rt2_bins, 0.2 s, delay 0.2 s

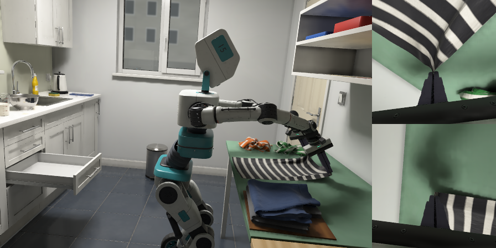R 736 -133 861, 53 1 -85, -85 -1 -53, 2. L 733 147 861, 53 0 -85, -61 70 -38, 3. Base. Camera 61 -1625 1353, -5 98 -20, 100 6 7

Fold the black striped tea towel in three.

0 134 128 127 128 127 128 255 133 128 127 128 128 128 255 128 128 128
